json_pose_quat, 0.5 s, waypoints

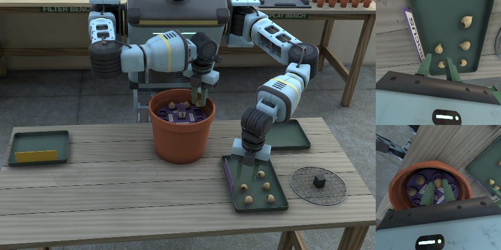R 331 63 943, 0 0 -100, 59 80 0, 22. L 596 181 830, 0 -2 -100, 36 93 -2, 35. Base. Camera 1642 -188 1780, -81 13 -58, 13 99 5
{"right": {"position": [0.331, 0.063, 0.943], "rotation": [0.002, -0.312, -0.950, 0.001], "gripper": 0.022}, "left": {"position": [0.596, 0.181, 0.830], "rotation": [0.003, 0.185, 0.983, -0.010], "gripper": 0.035}, "base": [0.000, 0.000, 0.000]}

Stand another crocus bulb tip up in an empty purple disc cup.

{"right": {"rotation": [0.002, -0.313, -0.950, 0.004], "gripper": 0.019}, "left": {"position": [0.596, 0.180, 0.826], "rotation": [0.004, 0.176, 0.984, -0.001]}}
